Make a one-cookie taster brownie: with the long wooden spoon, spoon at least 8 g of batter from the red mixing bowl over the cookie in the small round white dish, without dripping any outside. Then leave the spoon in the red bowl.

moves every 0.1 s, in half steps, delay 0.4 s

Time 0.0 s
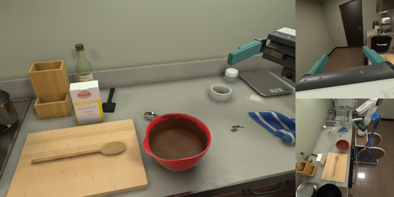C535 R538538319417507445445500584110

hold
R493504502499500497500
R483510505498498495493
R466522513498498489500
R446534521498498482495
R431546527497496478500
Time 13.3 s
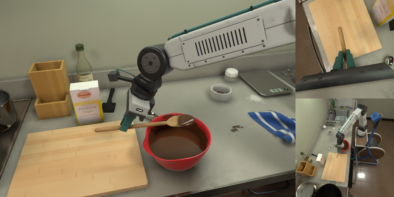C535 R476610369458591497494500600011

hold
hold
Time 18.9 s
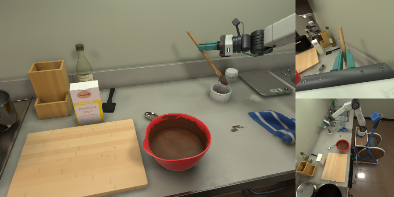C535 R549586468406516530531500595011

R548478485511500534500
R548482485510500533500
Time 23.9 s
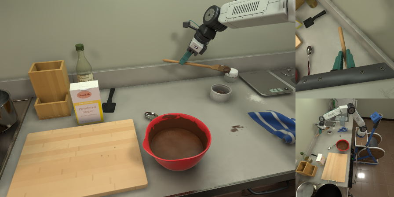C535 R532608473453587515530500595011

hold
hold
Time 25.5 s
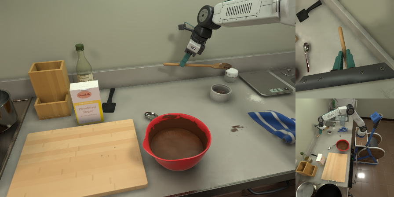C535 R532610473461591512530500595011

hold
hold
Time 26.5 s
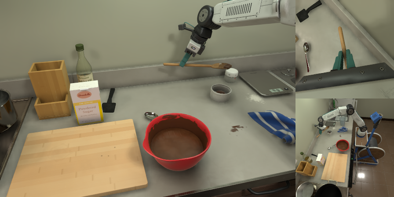C535 R532610473461591512530500595011

R463500432500492500500
R456500421500492500500
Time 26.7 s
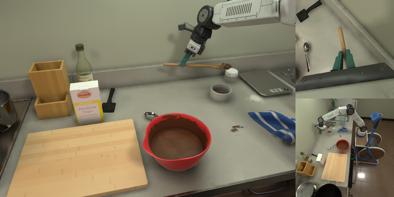C535 R532610472461591512530500595011

R451498415500492500500
R451500415498492499500
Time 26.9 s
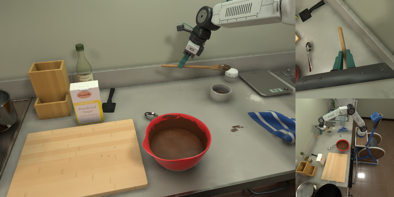C535 R529610468461591512528500596011

R452498413498490499500
R452500413500490500500
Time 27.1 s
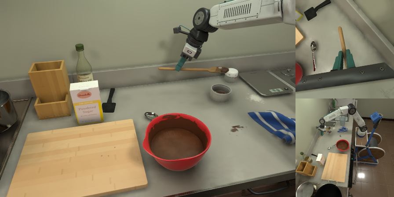C535 R525610461460591510526500597011

R452498413500492500500
R454498414500492500500
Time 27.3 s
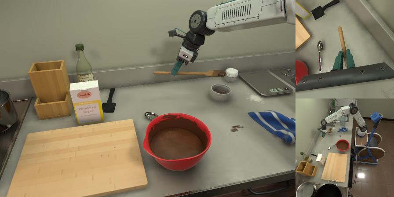C535 R520610451460591509523500597011

R454498414500490500500
R451498415500490500500
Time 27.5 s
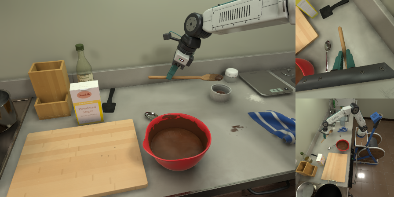C535 R514610442460591507519500598011

R452502413498492499500
R454498414498492499500
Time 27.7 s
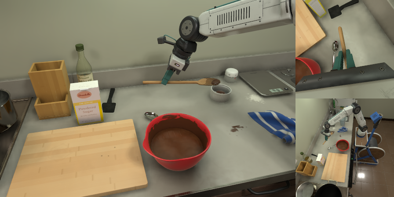C535 R509610432460591507516500599011

R454498414500490500500
R454500414500490500500
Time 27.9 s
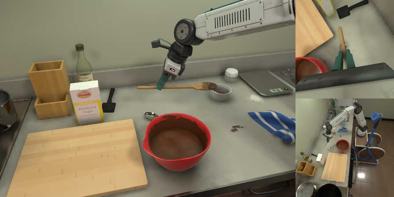C535 R503610422459591506512500599011

R454500414500492500500
R454500414498492499500
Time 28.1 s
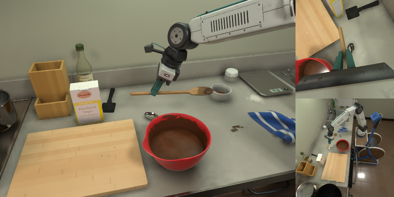C535 R498610412460591504509500600011

R454498414497492501500
R458500420499492502500
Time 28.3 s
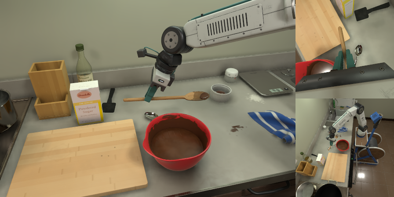C535 R493610403460591502506500600011

R464498428500492500500
R470500441500494500500
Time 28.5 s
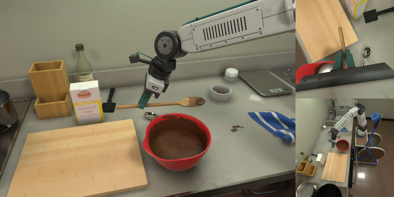C535 R487610393460591501503500600011

R477500458500496500500
R484498473500496500500
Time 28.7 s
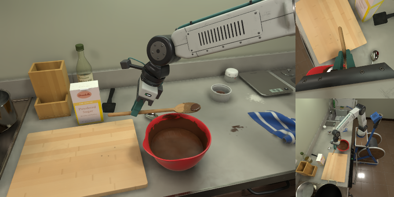C535 R482610384459591500500500600011

R492498487
hold
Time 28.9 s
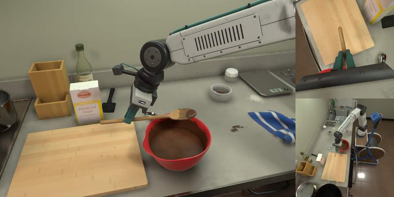C535 R478610375459591499497500600011

hold
R500494500499500508500
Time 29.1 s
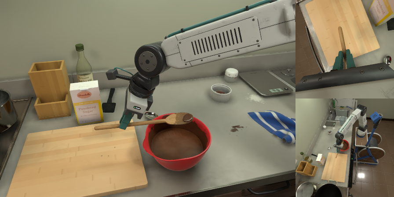C535 R475610370459591498495500600011

R500486500498500518500
R501478498497500527500
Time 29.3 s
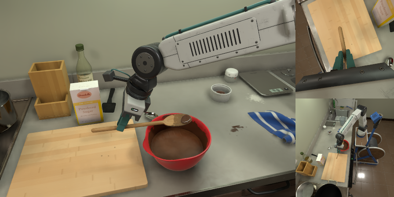C535 R474610369459591498494500600011

R503476499498500531500
R506474500497500533500
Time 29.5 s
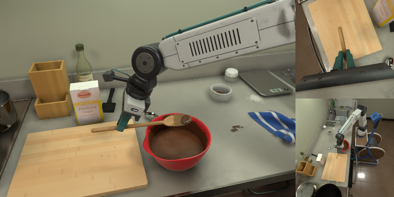C535 R474610369459591498494500600011

R508476501497500533500
R511478500497500533500
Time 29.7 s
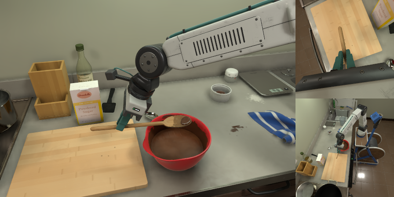C535 R474608368453588497494500600011

R515478501497500533500
R516484502499500534500
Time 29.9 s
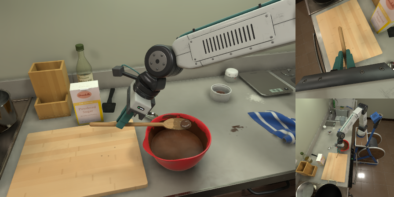C535 R474606368443582496494500600011

R519490500499500534500
R521492501497500533500
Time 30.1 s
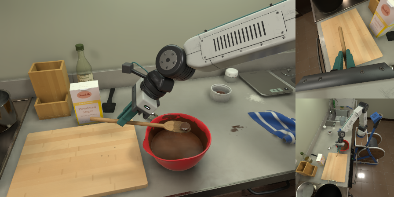C535 R475603368433574495494501600011

R523496502498500531500
R522508504500500525500
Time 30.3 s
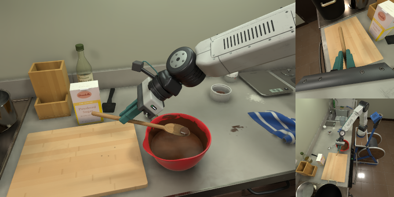C535 R476601368424565494494501600011

R522520504500500519500
R522532504
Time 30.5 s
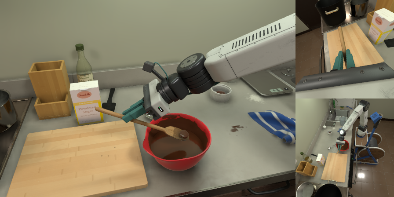C535 R479600368416554494494501600011

R521538501
R517536500
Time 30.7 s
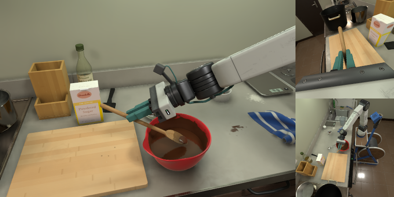C535 R481599369410544494493501600011

R513530500501500498500
R511520500
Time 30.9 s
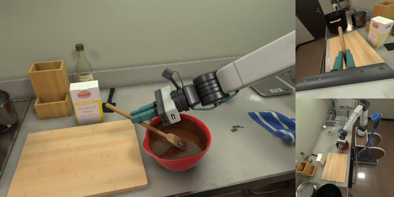C535 R484602369407537494494501600011

R508512501
R504506499501500498500
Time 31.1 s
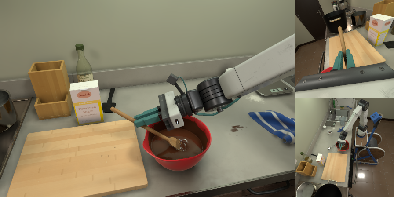C535 R486606369407536494494500600011

hold
hold
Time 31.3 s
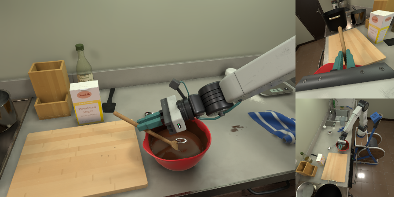C535 R488609369407537494493500600011

hold
R500498500500500500531
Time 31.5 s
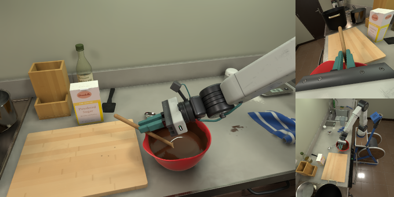C535 R489611369407537494494500600011

hold
R500500500
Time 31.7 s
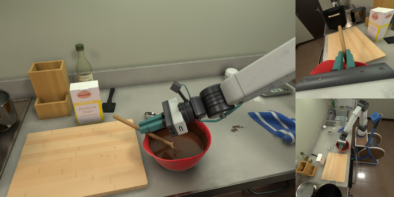C535 R489611369408538494494500600012

hold
hold
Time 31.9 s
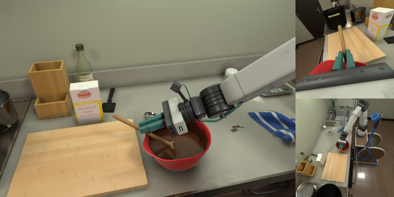C535 R489611369408538494494500600012

hold
R502496501
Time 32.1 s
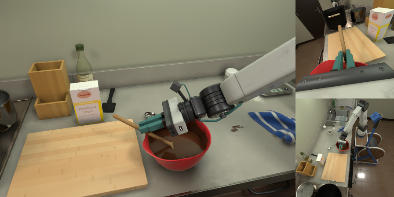C535 R489611369408538494494500600011

R504488501
R508474501499500497506
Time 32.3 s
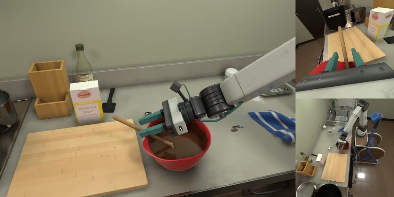C535 R489611369408538494494500600043

R511460498500500494500
R514450496501500485514
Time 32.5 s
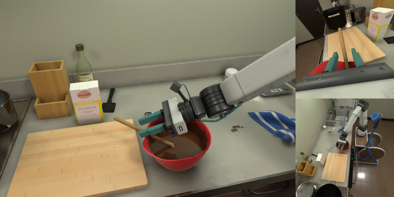C535 R489611369408538494494500600043

R515444495502500477500
R515440495501500473509
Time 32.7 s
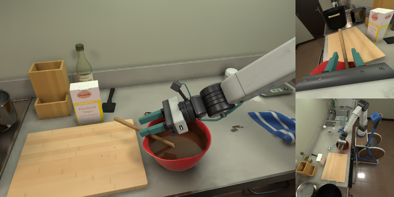C535 R489610369408538494494500600043

R513438494501500473500
R515440495501500473505
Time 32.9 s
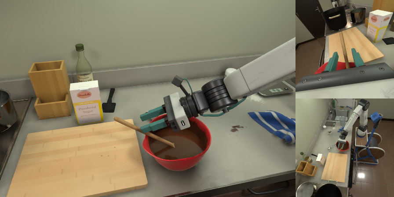C535 R490606369409540494494500600048

R514446496503500473500
R511454498502500477500
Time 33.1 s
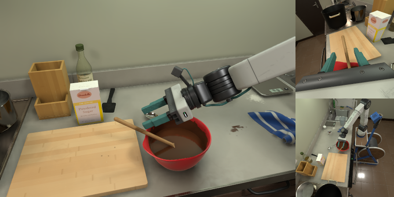C535 R492599369412548494493500600057

R509470499502500484500
hold
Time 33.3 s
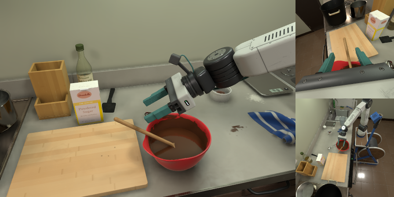C535 R493592368418556494493501600066

hold
hold
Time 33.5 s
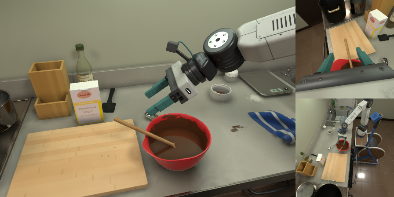C535 R495586367424564495493500600071

R501500498
hold
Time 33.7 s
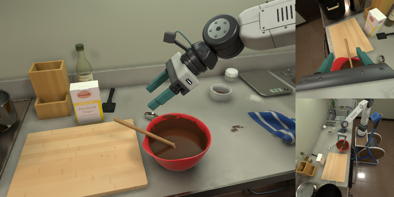C535 R496582367428569495493500600071

hold
hold
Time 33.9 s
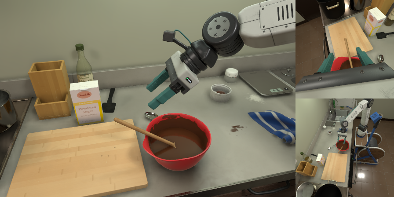C535 R496582367428570495493500600071

hold
hold
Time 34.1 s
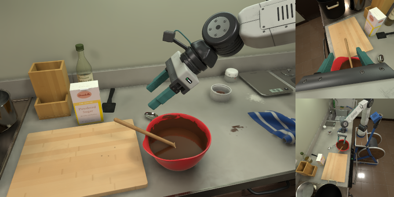C535 R496582367428570495493500600071

hold
hold
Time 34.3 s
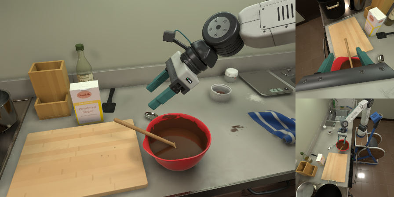C535 R496582367428570495493500600071

hold
hold
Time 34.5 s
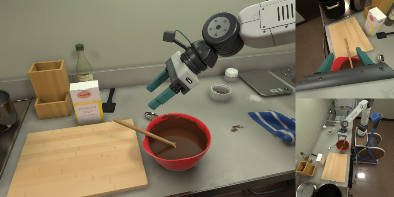C535 R496582367428570495493500600071

hold
hold
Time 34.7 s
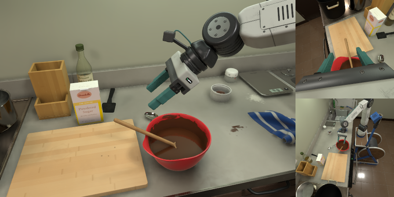C535 R496582367428570495493500600071

hold
hold
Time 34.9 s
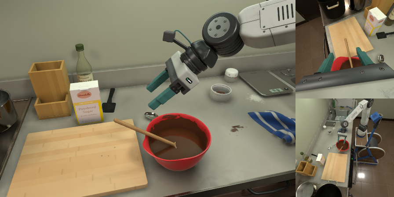C535 R496582367428570495493500600071

hold
hold
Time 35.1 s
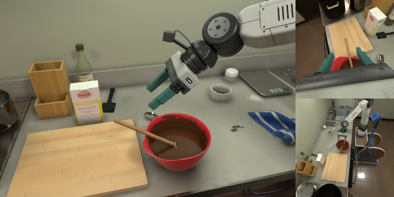C535 R496582367428570495493500600071

done
